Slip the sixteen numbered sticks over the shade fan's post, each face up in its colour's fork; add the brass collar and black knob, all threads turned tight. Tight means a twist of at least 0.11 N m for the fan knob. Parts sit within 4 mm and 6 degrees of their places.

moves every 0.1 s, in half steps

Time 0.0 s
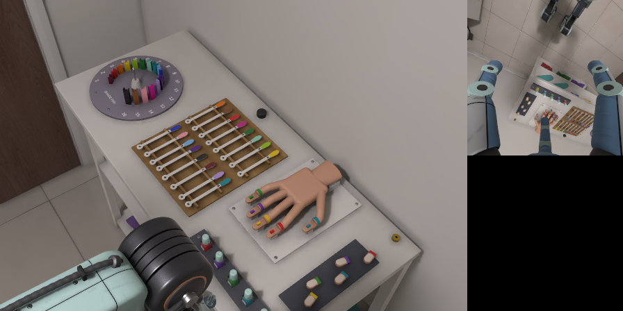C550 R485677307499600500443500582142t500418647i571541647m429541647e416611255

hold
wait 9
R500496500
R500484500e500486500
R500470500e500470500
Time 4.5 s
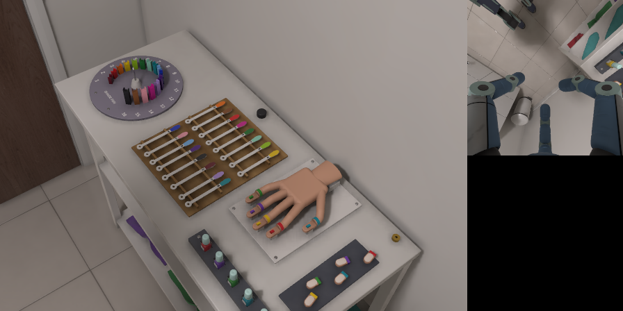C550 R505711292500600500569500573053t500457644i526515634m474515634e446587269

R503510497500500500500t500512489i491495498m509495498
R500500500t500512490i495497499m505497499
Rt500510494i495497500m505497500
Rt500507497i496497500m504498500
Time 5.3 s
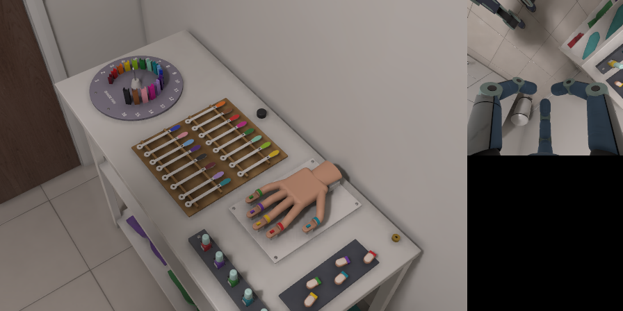C550 R505712292500600500569500573024t500478633i517509633m484509632e447588269

Rt500501500i499500500m500499500 B501503500
Rt500501499i498499499m502499499 B502505500
Rt500501500i501500500m500500501 B503508500
Rt500502499i498499499m502499499 B504511500
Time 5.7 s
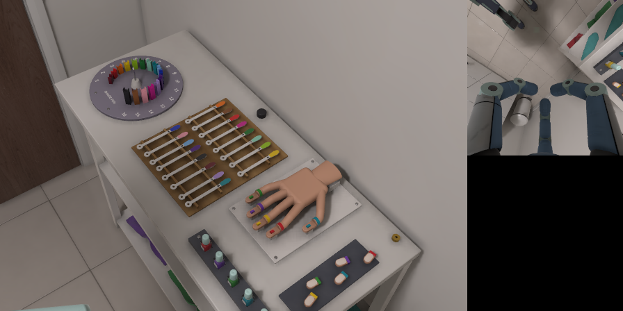C550 R504712294500600500569500573021t500479632i515509632m485509632e446588271

Rt500501501i501501501m499501501 B504513500
Rt500502500 B505515500
B506518500
Rt500501500 B507520500
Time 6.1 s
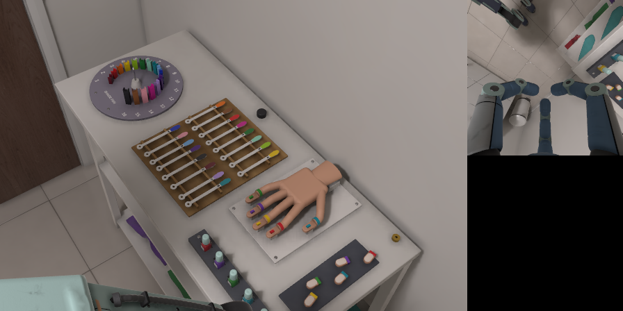C550 R502712301500600500569500573021t500481632i516509633m484509633e444588278

B508523500
B508524500
B509526499
B510529499
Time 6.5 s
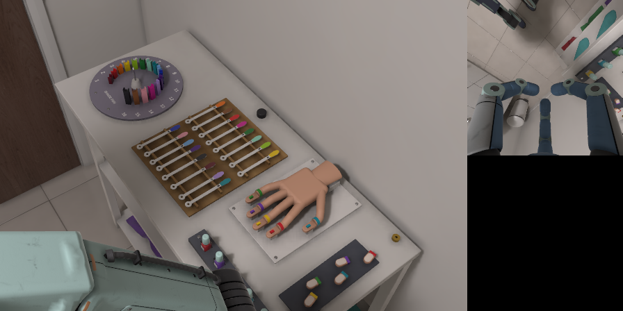C550 R499712312500600500569500573021t500481632i516510633m484509633e441588288

B510531500
B511532500
B511533500
B512535500
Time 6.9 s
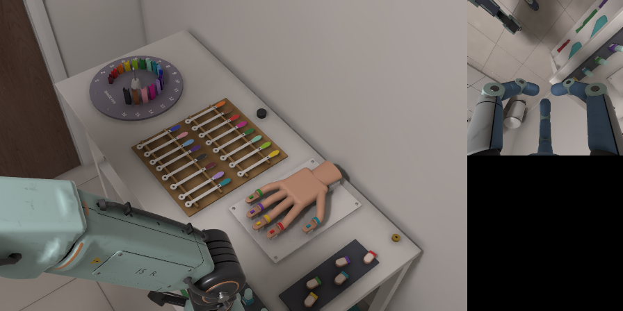C550 R495712327500600500569500573021t500481632i516510633m484509633e437588302

B512536500
B513537500
B513538499
B513539499
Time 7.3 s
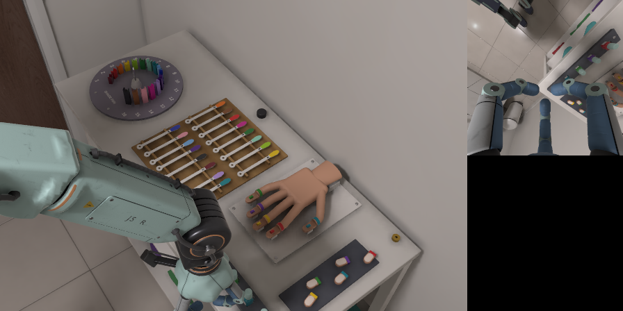C550 R490712343500600500569500573021t500481632i516510633m484509633e433588319

B514540500
B514539500
B514540500
B513541500
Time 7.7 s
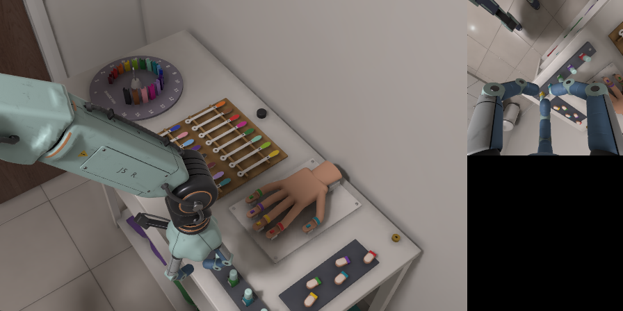C550 R485712361500600500569500573021t500481632i516510633m484509633e428588336

B513540500
B514540499
B514540499
B514540500
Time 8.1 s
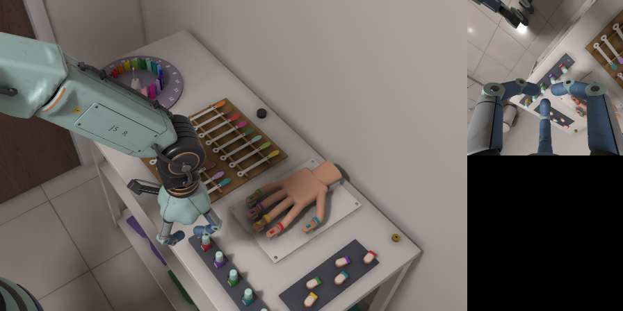C550 R480712379500600500569500572021t500481632i516510633m484509633e423588354

B513538500
B512537500
B512537500
B512536500
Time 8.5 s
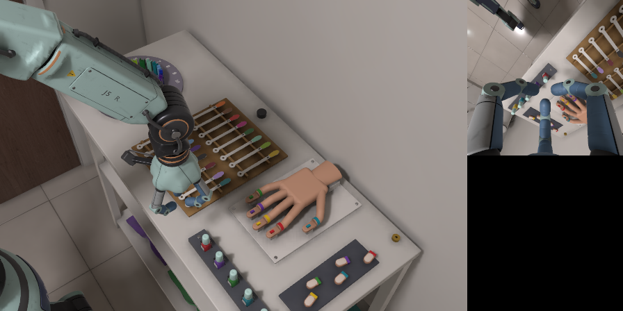C550 R475712395500600500569500572021t500481632i516510633m484509633e418588371

B512534499
B512533499
B511531500
B510530500
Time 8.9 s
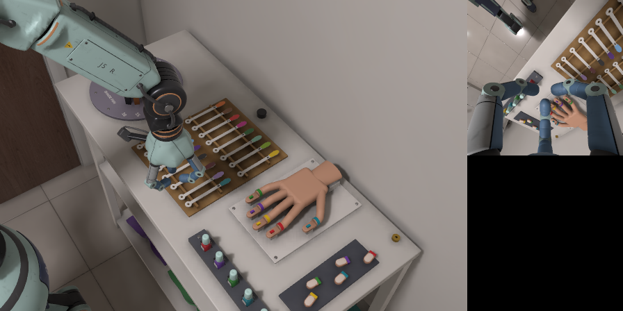C550 R472712409500600500569500572021t500481632i516510633m484509633e414588385

B509528500
B509526500
B508524500
B507521500
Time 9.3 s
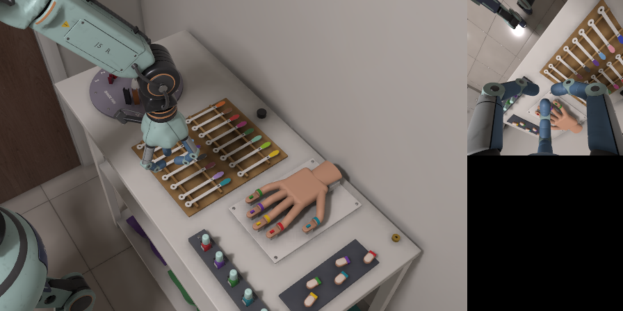C550 R469712420500600500569500572021t500481632i516510633m484509633e411588397

B506519500
B506517500
B505514500
B504512500
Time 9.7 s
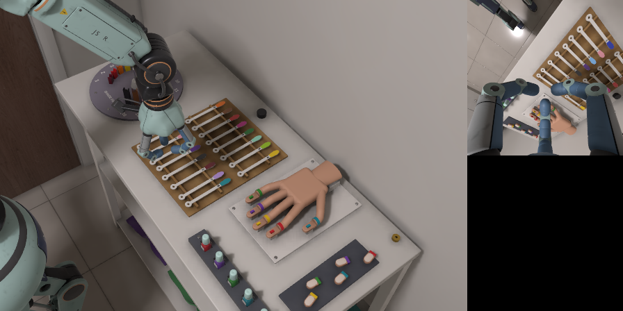C550 R466712428500600500569500572021t500481632i516510633m484509633e409588404

B503510500
B503507500
B502504500
hold
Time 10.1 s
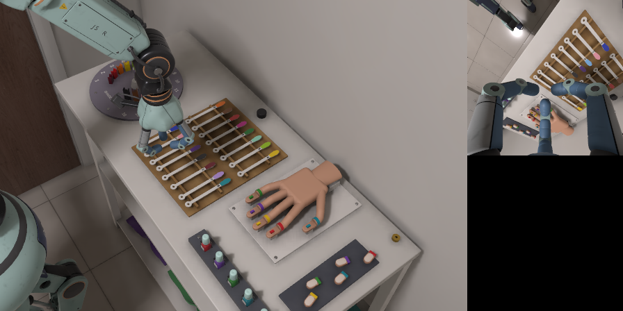C550 R466712430500600500569500572021t500481632i516510633m484509633e408588408

hold
hold
hold
hold
R500526500
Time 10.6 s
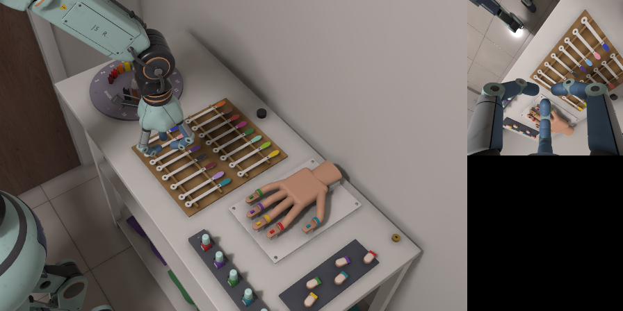C550 R466712430500600500569500572021t500481632i516510633m484509633e408588408

R500554500
R501580502
R501596502
R498604501
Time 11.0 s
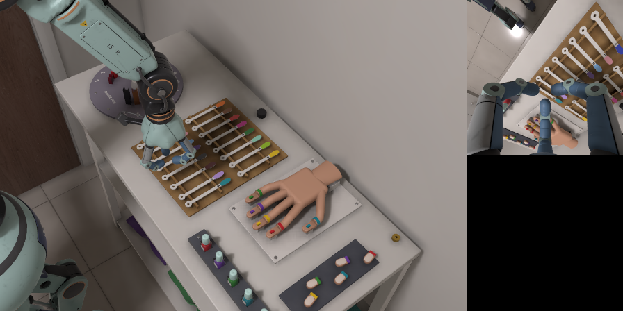C550 R466728430500600500569500572021t500481632i516510633m484509633e418594412

R498600501
R500584500
R500562500
R500534500
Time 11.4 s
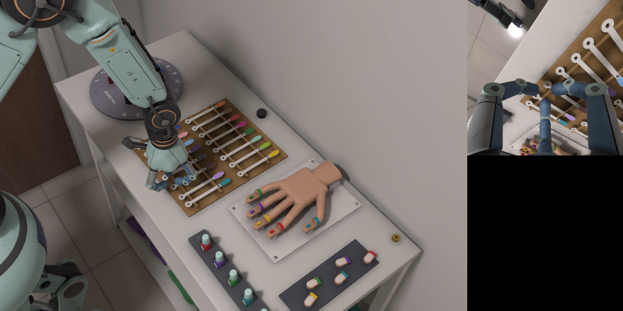C550 R466746430500600500569500572021t500481632i516510633m484509633e430604417

hold
hold
hold
R504508505500498500500
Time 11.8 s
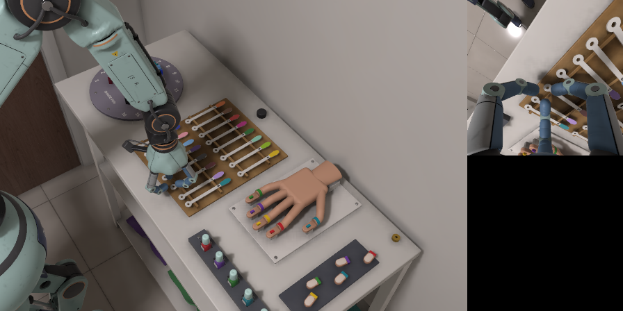C550 R466747430500600500569500572021t500481632i516510633m484509633e431605418

R507518508
R506522506500498500500
R503520503
R503512501
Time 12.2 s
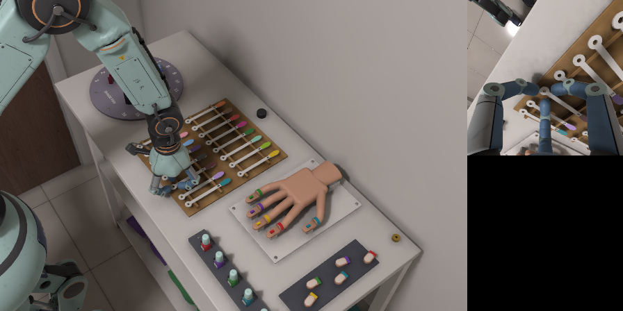C550 R467751431500600500568500573021t500481632i516510633m484509633e434608419

hold
hold
Rt500505500i495497500m504497500
hold
Rm505497500
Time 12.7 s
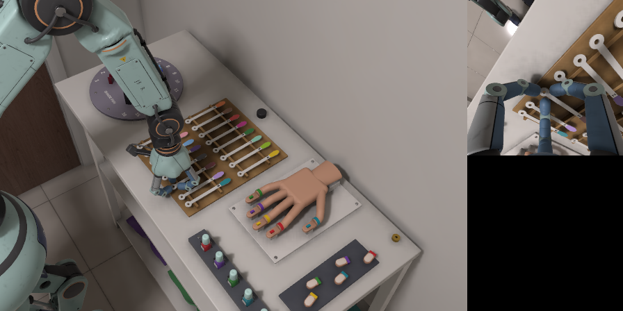C550 R467752431500600500568500573015t500485632i513508633m486508633e435609419

Rt500504500i495497499m505497499
Rt500504501i495497500m505498500
Rt500502500i500499500m501500500
Rt500501497i497498497m503499497
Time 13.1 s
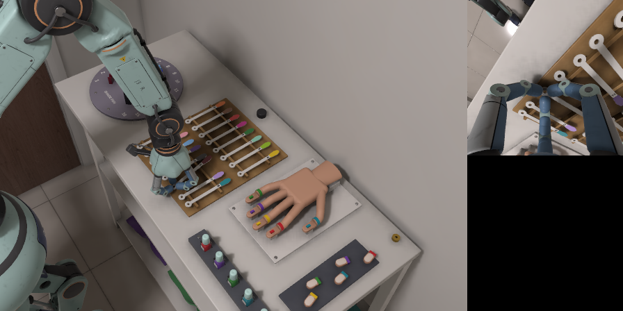C550 R467752431500600500568500573009t500487634i511506634m489506634e434609419

Rt500502496i496498495m504498496
R501498502i495498496
R501474502t500502499
R497448505500496500500i496498498
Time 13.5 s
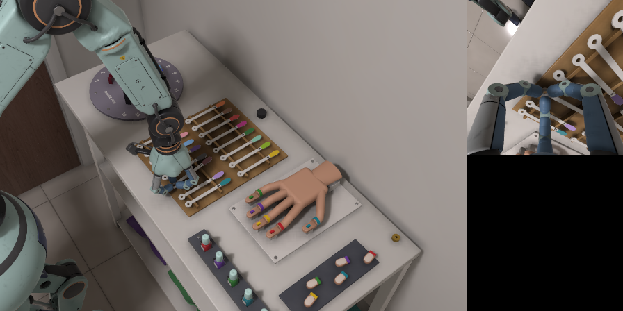C550 R467750432500600500568500573010t500486632i511506633m489506633e433607419

R489424525500482500500
R481414550500462500500
R470438583500442500500
R462470605500428500500
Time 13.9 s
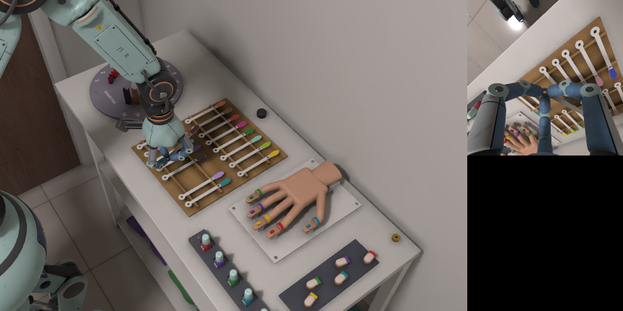C550 R463734442500600500546500589010t500486632i511506633m489506633e421598419

R461490612498420501500
R461498607500416500500
R463502600501416502500
R464500598501416502500
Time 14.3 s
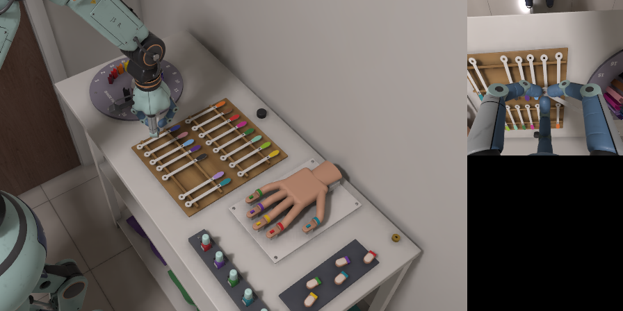C550 R455733465500600499487501599010t500486632i511506633m489506633e417600429

R466500597500416500500
R466500595502416499500
R464500598503418501500
R463500600501416502500
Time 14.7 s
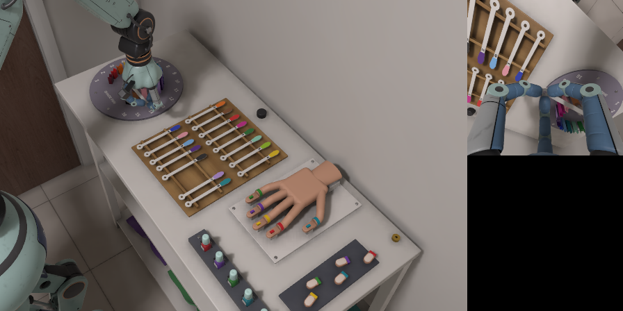C550 R447733486500600500431500572010t500486632i511506633m489506633e414604439

R461500607500416500500
R461500614502420499500
R460500616502428499500
R461500607502442499500
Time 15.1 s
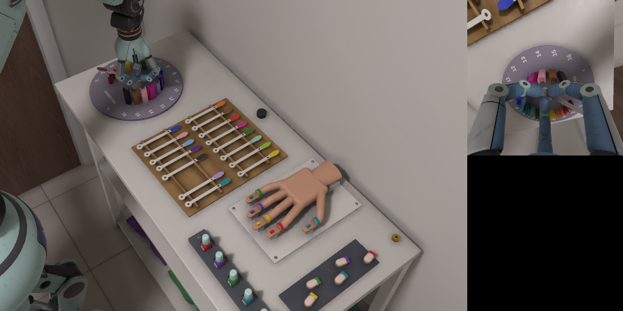C550 R440733507500600499404500527010t500486632i511506633m489506633e410612452

R468500588502466499500
R476500562503488501500
R487500532
R497500509
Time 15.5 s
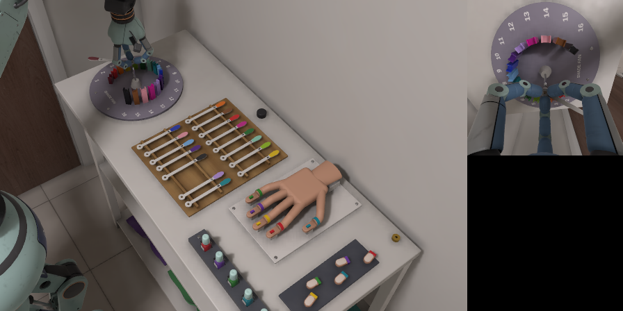C550 R433733524500600500400500505010t500486632i511506633m489506633e407619459

hold
hold
hold
hold
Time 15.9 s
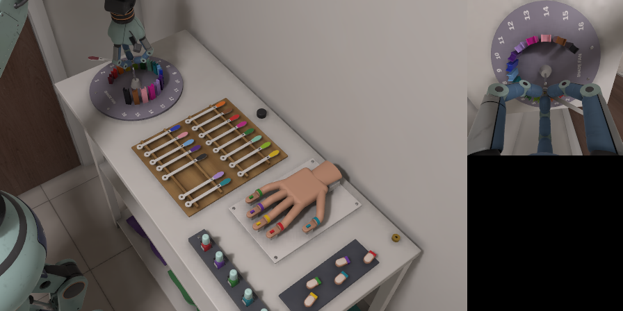C550 R433733524500600500400500506010t500486632i511506633m489506633e407619459

R502504499499504498500
R501508497499506496500
R499512498498508494500
R499512498499508496500
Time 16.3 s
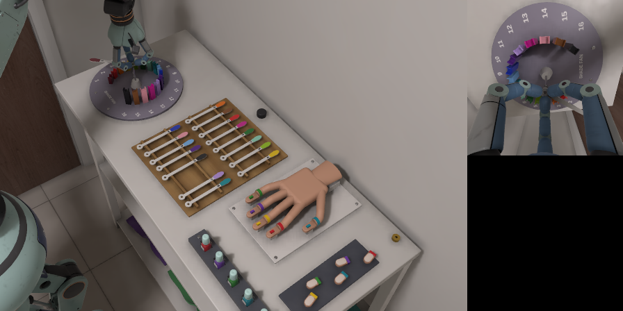C550 R434735524503600499401503510010t500486632i511506633m489506633e407619459

R497510499499506498500
R500508500i495498497m504499498
R500506500
R500504500
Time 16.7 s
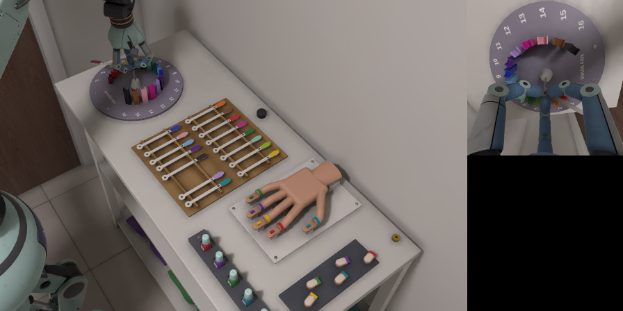C550 R433736524503600499401503512010t500486632i511506633m489506633e407620460

R500506500
R500508500
R500508500
R500510500
